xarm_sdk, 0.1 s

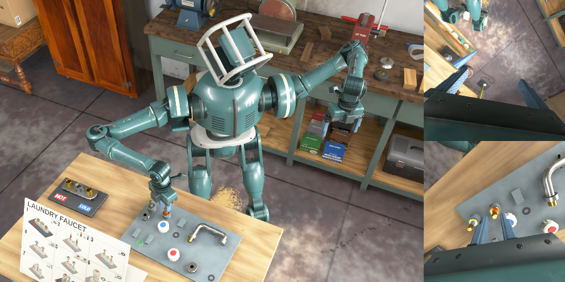R 355 -314 81, -1 -1 -100, 82 57 -1, 27. L 310 354 325, 0 0 -100, 0 100 0, 110. Base. Camera 1277 -284 1384, -68 12 -72, 17 98 -1
right.set_servo_cartesian([354.8, -313.7, 81.4, -179.3, -0.1, 124.7])
right.set_gripper_position(205)
left.set_servo_cartesian([310.0, 354.0, 324.6, -180.0, 0.1, -179.9])
left.set_gripper_position(850)
base.move(0.0, 0.0, 0.0)

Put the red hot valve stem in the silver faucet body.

right.set_servo_cartesian([354.8, -313.8, 65.4, -179.5, -0.1, 124.8])
right.set_gripper_position(197)
base.move(-0.1, -0.1, 0.0)
